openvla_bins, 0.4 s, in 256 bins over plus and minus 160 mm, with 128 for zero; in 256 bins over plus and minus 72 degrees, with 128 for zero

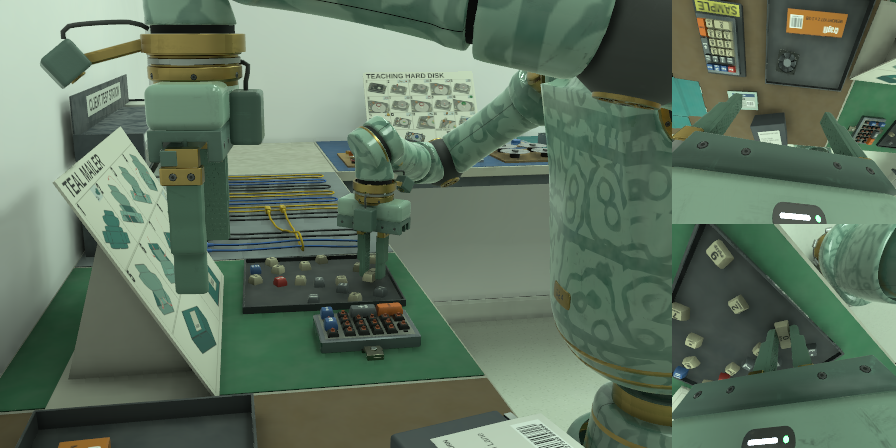R 60 76 1135, -1 96 27, 89 13 -43, 18. L -96 17 502, 0 96 27, -3 -27 96, 110. Base. Camera 408, 0 -96 -27

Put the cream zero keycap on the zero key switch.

133 115 87 128 171 140 30 128 128 128 128 128 128 255 128 128 128
